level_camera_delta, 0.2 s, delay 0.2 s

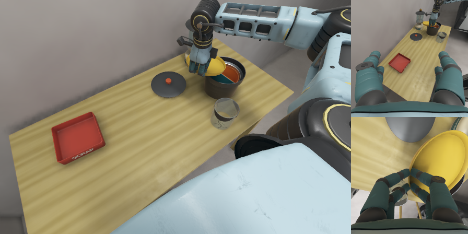R 94 446 492, 6 99 12, 46 -13 88, 0, tips 18 -5 129, 19 8 130, -19 8 131, -19 -5 130. L -399 184 15, 36 47 81, 90 5 -43, 112, tips 19 66 131, 19 -66 131, -19 -66 131, -19 66 131. Base. Head -35 58. Camera 634, 0 85 53, 100 0 0

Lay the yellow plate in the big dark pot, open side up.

R572509523499528500500t500519488i500466475m500464473r500534474 L500500500500500500500 B500500500
